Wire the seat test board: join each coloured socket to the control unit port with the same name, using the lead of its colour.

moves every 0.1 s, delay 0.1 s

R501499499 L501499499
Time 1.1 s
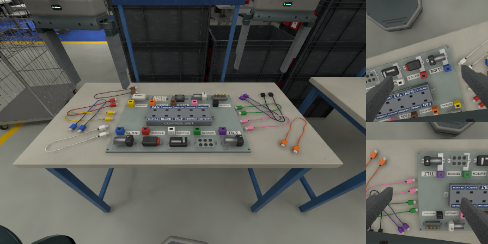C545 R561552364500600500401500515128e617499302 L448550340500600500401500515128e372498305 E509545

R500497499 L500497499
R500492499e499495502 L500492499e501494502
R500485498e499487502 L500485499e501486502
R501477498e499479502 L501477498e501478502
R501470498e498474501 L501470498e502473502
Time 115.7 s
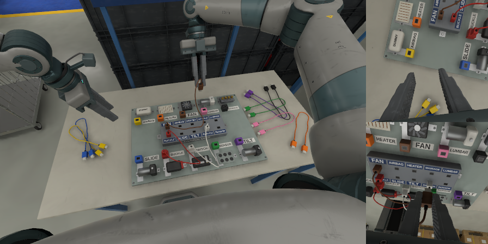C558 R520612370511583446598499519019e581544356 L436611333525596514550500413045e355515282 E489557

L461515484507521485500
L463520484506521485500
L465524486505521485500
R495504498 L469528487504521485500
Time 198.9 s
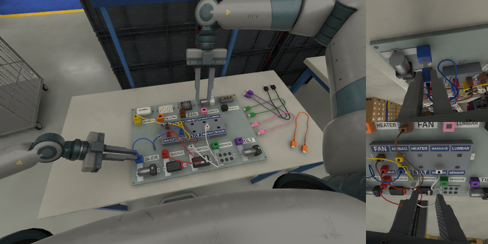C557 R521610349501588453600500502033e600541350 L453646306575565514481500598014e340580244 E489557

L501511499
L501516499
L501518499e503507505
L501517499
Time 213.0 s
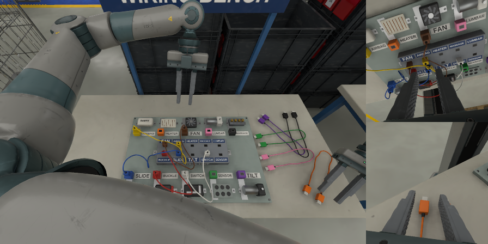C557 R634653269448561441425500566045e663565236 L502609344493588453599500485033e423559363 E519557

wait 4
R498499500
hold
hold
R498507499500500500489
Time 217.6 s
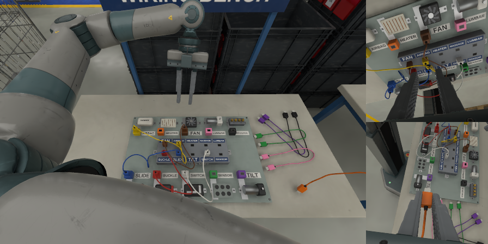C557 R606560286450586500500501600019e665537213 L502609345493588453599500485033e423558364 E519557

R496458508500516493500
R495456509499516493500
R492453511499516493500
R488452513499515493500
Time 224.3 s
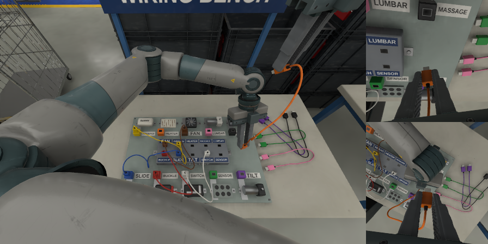C557 R562559331500600500593500537019e628491278 L562639315511589456597500524019e471576359 E519557

R498501499 L457442510498505500500
R495509498498501499500 L445454513498505500500
R491521497496502498500 L437465516498505500500
R486538495493504497500e487510524 L432475518498505500500
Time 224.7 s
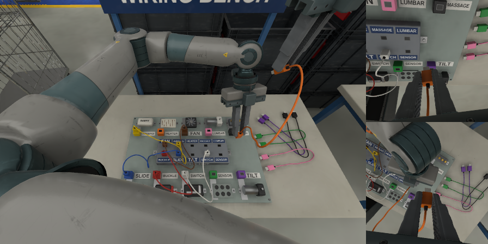C557 R562560331500600500593500537019e628491278 L550620318509589454598500519019e461565364 E519557

R483552493491506496500 L429483519498505500500
R480561492489507496500 L428488518498505500500
R477565490488508496500 L427492518498505501500
R473564490488508496500 L427495518498505501500
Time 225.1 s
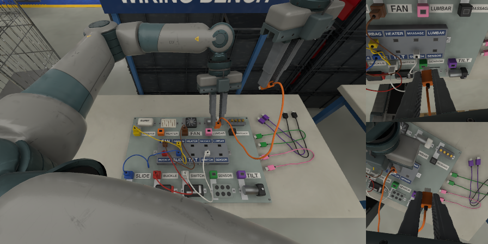C557 R558572330503600492594500533019e624495286 L532614323507588453599500515019e440562365 E519557

R468562489488508496500e467530545 L427497518498505501500
R460556489488508497500e460529545 L427498518498505500500
R452549489488507497500 L427498518498505500500
R445539489488507497500 L427499518498505500500
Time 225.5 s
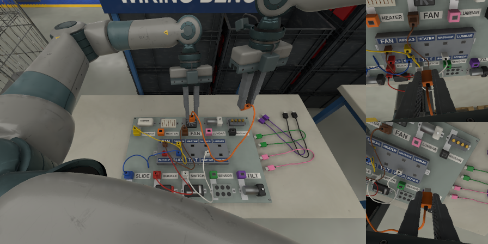C558 R548594326506597477597500524019e614504300 L506612330505587450600500509019e419562362 E519557

R439531489488507498500 L428499518498505501500
R437528489488508498500 L433499517498504501500
R438530489488508498500 L440499515499504501500
R446538490488508499500 L452499511499503501500
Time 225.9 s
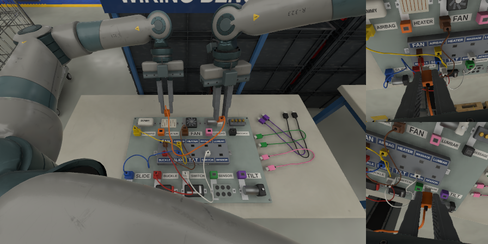C558 R530606324507593463599499516019e597512313 L484612336502585448600500504019e400561354 E519557

R455548491488508499500 L464499508499503500500
R469558494488508500500 L479499504
R480564495488508500500 L490499502
R490563497489507500500
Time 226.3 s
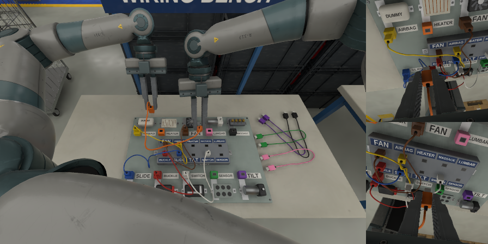C558 R515620321505586450600499508019e583527322 L471612340501585447600500501019e390561349 E519557

R495558497491506500500
R497547497
R498535497
R499521498
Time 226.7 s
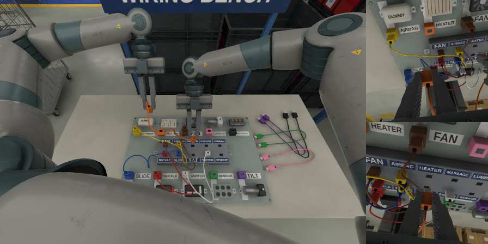C558 R512637321501580441600500501019e579546325 L470612340501585447600500501019e389560348 E519557

hold
hold
hold
hold
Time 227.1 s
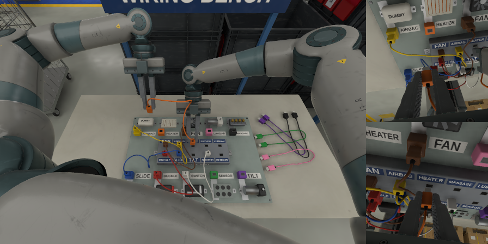C558 R512644321501580440600499500019e578549326 L470612340501585447600500501019e389560349 E519557

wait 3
R502499498 L502498498
hold
hold
R502500498 L502499498
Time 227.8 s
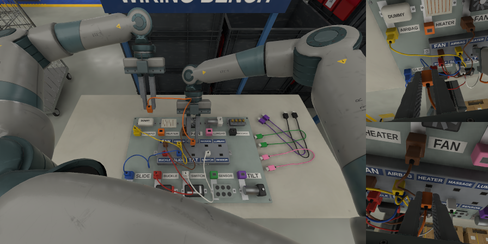C558 R512644321501580440600499500019e578549326 L470612340501585447600500501019e389560349 E519557

hold
hold
hold
R501502499499500500500
R501506499
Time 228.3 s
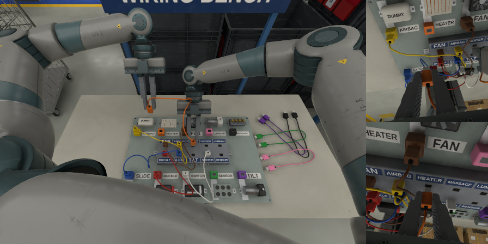C558 R512644320501580440600499500019e578550326 L470612340501585447600500501019e390561349 E519557

R501509499
R501511499e494508501
R501515499
R501518499
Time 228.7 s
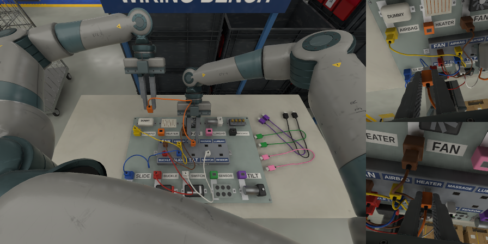C558 R512647320501579439600499500019e577552326 L470612340501585447600500501019e390561349 E519557

R501517498
R501513498
R501504498
R501498498
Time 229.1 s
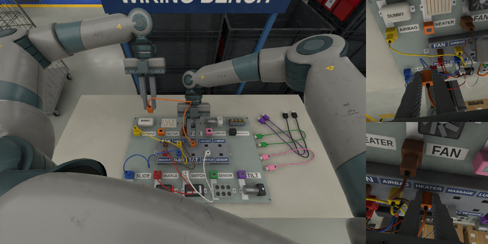C557 R512649321501578438600499500019e576554326 L470612340501585447600500501019e390561349 E519557

R501497498
hold
hold
hold
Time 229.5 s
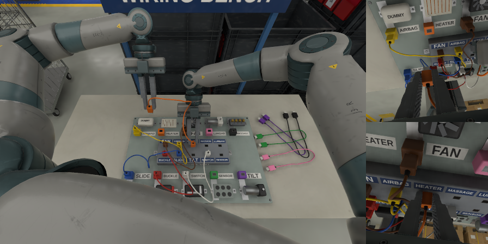C558 R512649320501579439600499500019e577553326 L470612340501585447600500501019e390560349 E519557

R501497499500501500514
hold
hold
hold
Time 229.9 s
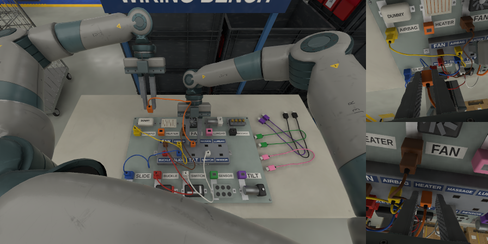C558 R512649321500579439600499500033e577552326 L470612340501585447600500501019e390560349 E519557

R500494501
R500483505
R502470509502497500503
R505457512505493500500
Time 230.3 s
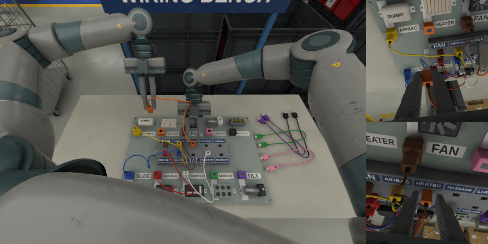C558 R512647321500579439600499499033e577552326 L470612340501585447600500501019e390560349 E519557

R511452510509489500500
R519453504513485501500
R527456498515482502500
R532460493516480503500
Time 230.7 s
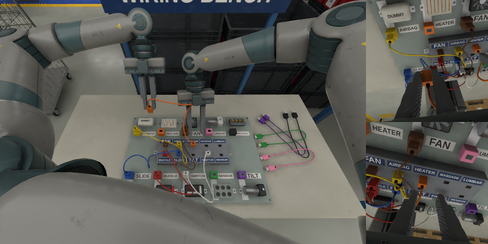C558 R516632324507585448599499511036e579539325 L470612340501585447600500501019e390561349 E519557

R527460492517480504500
R515457494516480505500e519450483
R505457498516480506503e513453483
R499458502515480507500
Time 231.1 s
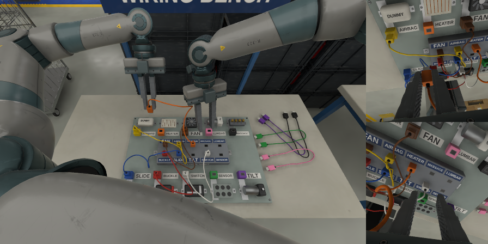C558 R523619323512594467595500533036e587522320 L470612340501585447600500501019e389561349 E519557

R507467501515480507500
R522477498515480508500
R538487494514480509500
R547494491514480510500
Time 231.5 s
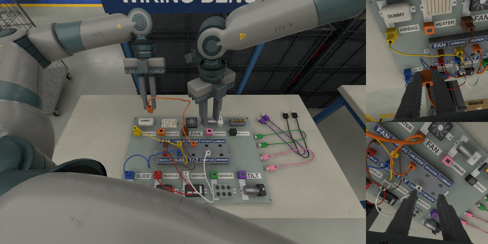C558 R527610324510598485585499553039e594510314 L470612340501585447600500501019e390561349 E519557

R550498489513480511500
R550501489513480512503
R549502488512480512500e578514449
R549503488511480512500
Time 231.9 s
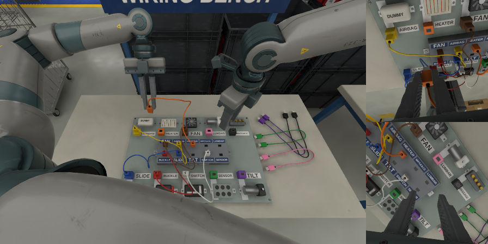C558 R542609321499600501571500570042e615510303 L470612340501585447600500501019e389561349 E519557

R549504487511480513500
R549506487510480514500
R549508488509480514500
R549510489508480515503e562542417
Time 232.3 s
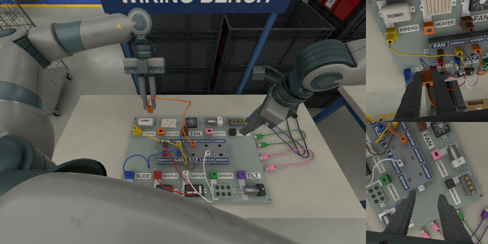C557 R557611318483598511554500584042e640517283 L470612340501585447600500501019e389561349 E519557

R548513489508480515500e552543417
R547516489507480515500e543542419
R545520489506480516500e532543428
R543525490505480516500
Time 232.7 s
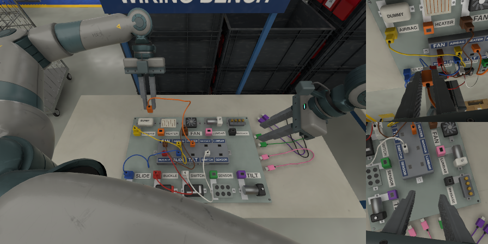C557 R572615315464592513535501594045e658531257 L470612340501585447600500501019e389561349 E519557

R538530492505480517500 L503503500
R534535492504480517500 L508510500
R528540493503480517500 L512523500
R523543494502480517500 L513538499
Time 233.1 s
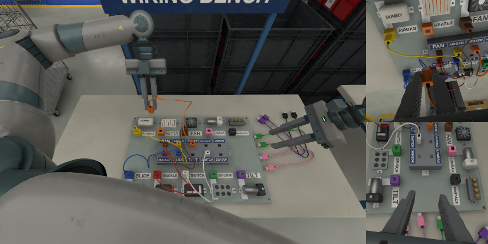C557 R584625312445583506514501599045e664544240 L471614341501585447600500501019e390561350 E519557

R519545495502480517500 L510550499
R516547496501480517500e494534523 L506557499501500500500
R513545497500481516500e491535530 L503557499
R510542497499482515500e488534536 L501554499
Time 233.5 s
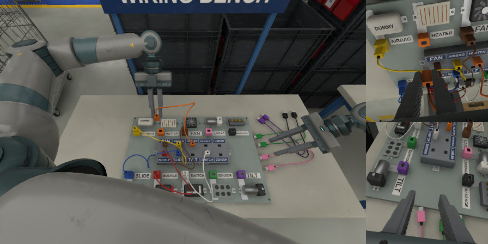C557 R590639311430572494492501600045e664555240 L475629340500585447600500501019e393568351 E519557

R508537497499485512500e488531531 L500546499
R506530497499490508500 L500536499
R505522498500494504500 L499524498
L499513499
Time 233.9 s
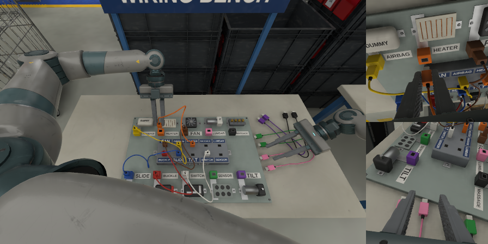C558 R593651310424562481476500597045e661565250 L475643340500585447600500501019e394575349 E519557

L499505499
hold
R499500499
hold
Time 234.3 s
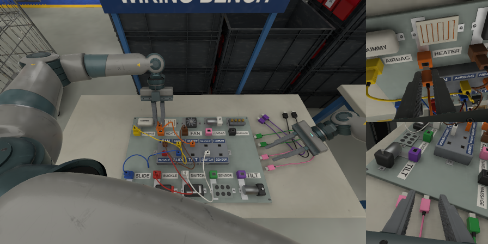C557 R594653310424561480475500597045e660567252 L475646340500585448600500501019e394577349 E519557

hold
hold
hold
R499499500 L498499500
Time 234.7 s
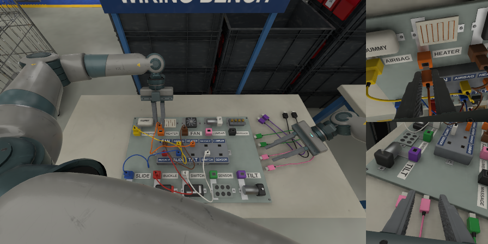C557 R593653310424561480475500597045e660567252 L475646340500585447600500501019e394577349 E519557

hold
hold
hold
R499499499
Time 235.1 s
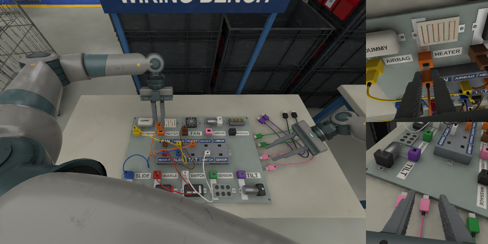C557 R593653310424561480475500597045e660567252 L475646340500585447600500501019e394577349 E519557

hold
hold
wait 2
L499503499
L499507498
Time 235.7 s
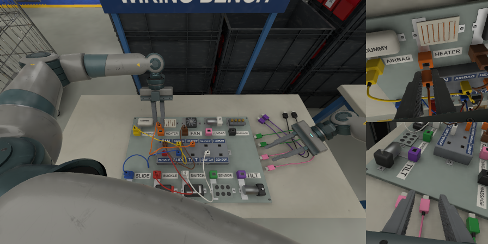C557 R593653310424561480475500597045e660567252 L474646340500585448600500501019e394577349 E519557

L499510498
L500512498
L500516499
L500518499
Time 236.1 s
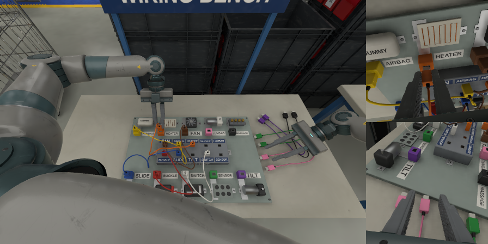C557 R593653310424561480475500597045e660567252 L474648340500585448600500501019e394578349 E519557

L499517499
hold
L499507498
L499499498
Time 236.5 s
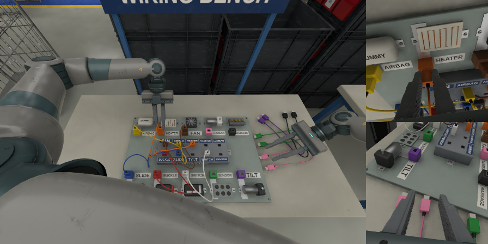C557 R593653310424561480475500597045e660568253 L475651341500584446600500500019e395580349 E519557

L499498498
hold
hold
hold
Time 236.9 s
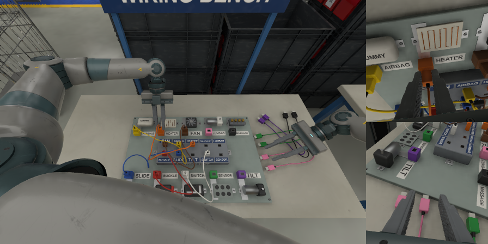C558 R593653310424561480475500597045e660567252 L475651340500585447600500501019e395579348 E519557

hold
L499498499
hold
hold
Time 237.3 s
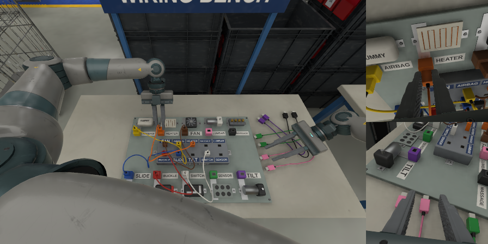C557 R593653310424561480475500597045e660567252 L475651340500585448600500501019e394579348 E519557

hold
hold
hold
hold
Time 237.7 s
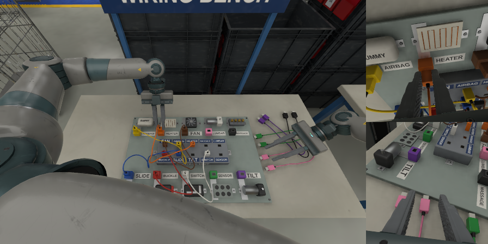C557 R593653310424561480475500597045e660567252 L474651340501585448600500501019e394579348 E519557

hold
hold
hold
L499498499499500501514
hold
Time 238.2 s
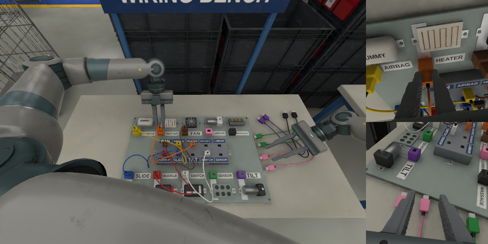C557 R593653310424561480475500597045e660567252 L474651340501585448600500501019e394579348 E519557

hold
L500499499500500500500
R499503499500501500489 L500494502e502494503
R498512498500503500500 L499482506
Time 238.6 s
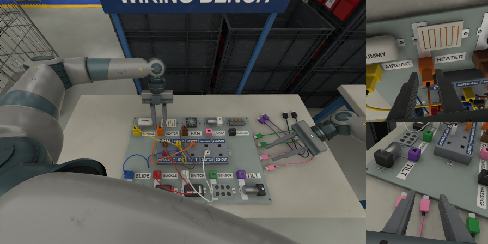C557 R593653310424561480475500597045e660567252 L474650340500585447600501501033e395579349 E519557

R497518497 L499466511
R497520497500503500500 L499449512
R498517499 L500438512
R499512499 L499436508
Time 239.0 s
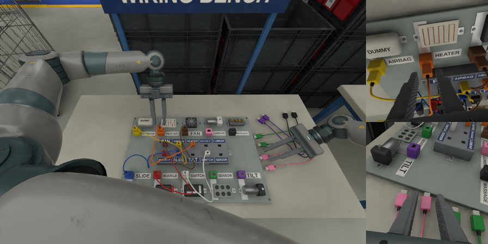C557 R593658310423561482477500597034e660570252 L474642343500585447600500501033e395574350 E519557

R500507499 L499445504
L499464501
R499501499
hold
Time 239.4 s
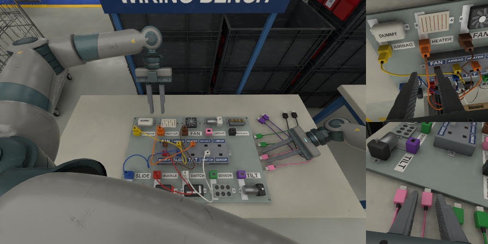C557 R593661310423561483478500598034e659572252 L474625345500585448600500501033e394567351 E519557

R499500499500500500466
hold
hold
hold
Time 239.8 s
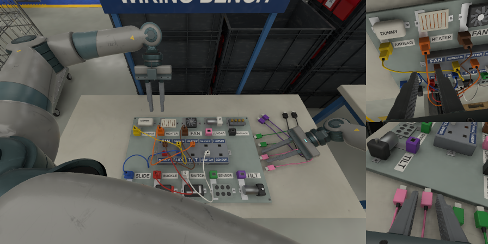C557 R593661310423561483478500598034e659572252 L474623346500585447600500501033e394566352 E519557

hold
hold
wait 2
R498488499500501499500
R496477499501504497500
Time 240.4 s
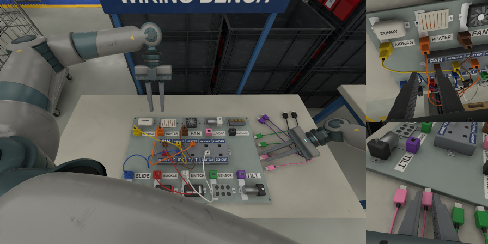C557 R593661310423561483478500598019e659572252 L474623346500585447600500501033e394566352 E519557

R493459499501507495500
R489446499501509494500e512466476
R488437498501511494500e512462472
R488434498501512493500e510462472
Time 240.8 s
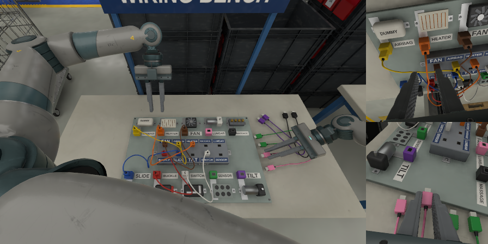C557 R591652309425565488484500599019e662565246 L474623345500585447600500501033e394566352 E519557

R489433498501512493500e508465472
R489432498500512493500e507466473
R489432498500512493500e504467476
R488432498500512493500
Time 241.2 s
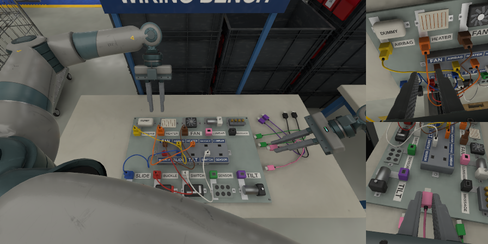C557 R588631310430571498497500600019e665553236 L474623346500585447600500501033e394566352 E519557

R488433498499512493500
R489433497499512493500
R490433497499512493500
R490433498499512493500
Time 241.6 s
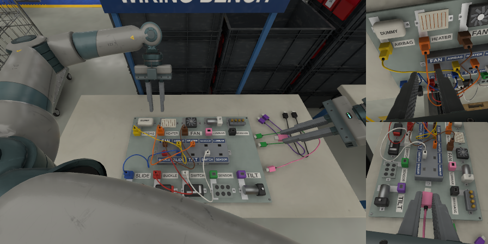C557 R585610309436577507511500599019e666544230 L474623346500585447600500501033e394566352 E519557

R490433498498512492500e497469500
R490433498498512493500e495465503
R490433498498512493500
R489434497498512493500
